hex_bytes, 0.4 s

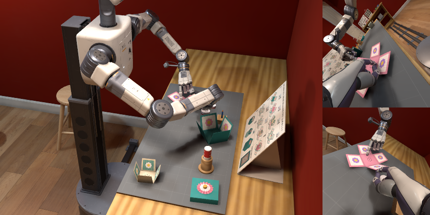R 205 1077 1565, -20 98 2, 8 0 100, 0, tips 33 78 95, 28 109 122, 6 40 64, -10 38 58, -22 37 54. L 141 1112 1801, 19 97 -17, 11 15 98, 0, tips 33 -78 94, 29 -111 121, 5 -40 64, -10 -38 58, -22 -37 55. Base. Camera 1123, 0 55 83, 100 -1 0

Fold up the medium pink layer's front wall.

954A607B1800800800FFF80080080080280D7F3800800800800800800800800800800800800800800800FFF8008008007FA81C801800800800800800800800800800800800800
